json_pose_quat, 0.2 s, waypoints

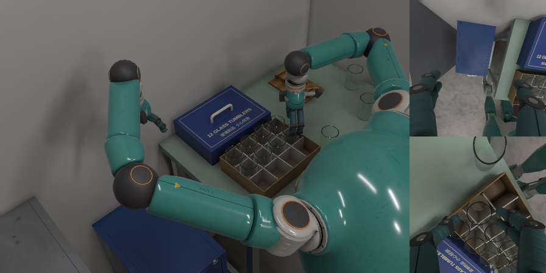R 373 -198 920, 0 1 -100, -77 64 1, 64, tips 0 -41 145, 12 40 147, -12 40 147. L 540 254 1075, 0 0 -100, 0 -100 0, 126, tips 0 75 145, 12 -74 147, -12 -74 147. Base. Camera -235 689 1968, 53 -45 -72, -70 -70 -8
{"right": {"position": [0.373, -0.198, 0.920], "rotation": [0.000, 0.426, -0.905, -0.004], "gripper": 0.064, "thumb": [0.000, -0.041, 0.145], "index": [0.012, 0.040, 0.147], "middle": [-0.012, 0.040, 0.147]}, "left": {"position": [0.540, 0.254, 1.075], "rotation": [0.001, 1.000, 0.000, 0.000], "gripper": 0.126, "thumb": [0.000, 0.075, 0.145], "index": [0.012, -0.074, 0.147], "middle": [-0.012, -0.074, 0.147]}, "base": [0.000, 0.000, 0.000]}

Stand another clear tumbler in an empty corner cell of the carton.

{"right": {"position": [0.373, -0.219, 0.946], "rotation": [0.001, 0.420, -0.907, -0.004], "gripper": 0.065, "thumb": [0.000, -0.042, 0.145]}}
